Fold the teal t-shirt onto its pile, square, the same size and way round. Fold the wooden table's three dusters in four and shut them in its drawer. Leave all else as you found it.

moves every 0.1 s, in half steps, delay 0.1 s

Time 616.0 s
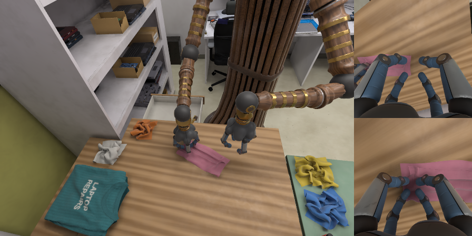C548 R490720394500600500517500401031t500473677i523500676m500523675r476500676e505631497 L553689373500600500599500512050t500535679i535500679m500466679r465500679e655624393

R500500502
R500504502i501500500r499500501
R502504502
R501504504
R501506504
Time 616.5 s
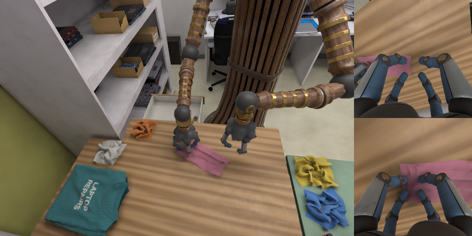C548 R490721394500600500517500401044t500469679i531500679m500531679r469500679e505631496 L553689373500600500599500512050t500535679i535500679m500466679r465500679e655624393

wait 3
Rm500501500
Rr499501501
Ri501500501
hold
hold
Rt500504500i496500500m500496500r504501500
hold
Rt500505500i495500500m500496500r504500500
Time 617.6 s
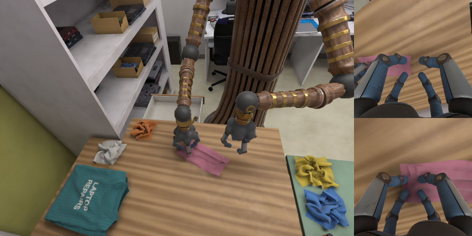C548 R490721394499600499517500401042t500469679i531500679m500531679r470500679e505631496 L553689373500600500599500512050t500535679i535500679m500466679r465500679e655624393

R499504506t500505500i496500500m500495500r504500500
Ri496500500
Rt500505500i496500500m500495500r504500500
Rt500505500i496500500m500495500r504500500
Rt500505500i496500500m500495500
